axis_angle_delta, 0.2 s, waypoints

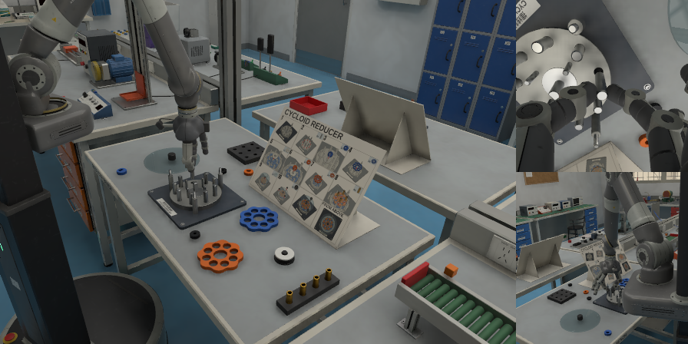R 349 -289 101, 4 3 -100, 86 51 5, 8, tips 0 -17 176, 30 94 176, 0 14 178, -30 95 176. Base. Camera -510 -1119 722, 73 48 -48, 56 -83 2

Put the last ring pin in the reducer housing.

position: 0.0 0.0 -0.6; rotation: -0.66 -0.73 -0.17 0.3; gripper: 0.0; thumb: 0.0 1.2 -0.5; index: 0.0 0.0 0.0; middle: 0.0 -1.8 -0.8; ring: 0.0 0.0 0.0
base: 0.0 0.0 0.0
